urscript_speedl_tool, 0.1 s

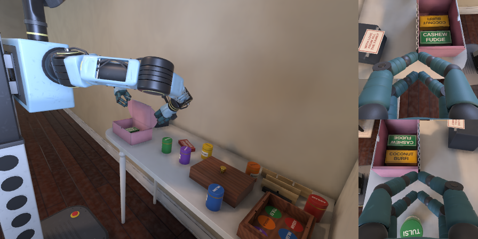R -74 306 878, -48 71 52, 71 -4 70, 0, tips 19 -7 130, 19 6 130, -19 5 130, -19 -8 130. L -327 306 1133, 52 71 -48, -71 5 -70, 0, tips 19 6 130, 19 -7 130, -19 -6 130, -19 7 130. Base. Camera 1217, 3 32 95, 100 -10 0

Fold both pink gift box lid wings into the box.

speedl(in_tool([0.018, -0.044, 0.019, 0.00, 0.00, 0.00]), a=5) # right
rq_move(255) # right
set_thumb([0.000, 0.000, 0.000]) # right
set_index([0.000, 0.000, 0.000]) # right
set_middle([0.000, 0.000, 0.000]) # right
set_ring([0.000, 0.000, 0.000]) # right
speedl(in_tool([0.016, 0.052, 0.020, 0.00, 0.00, 0.00]), a=5) # left
rq_move(254) # left
set_thumb([0.000, 0.000, 0.000]) # left
set_index([0.000, 0.000, 0.000]) # left
set_middle([0.000, 0.000, 0.000]) # left
set_ring([0.000, 0.000, 0.000]) # left
set_base([0.000, 0.000, 0.00])
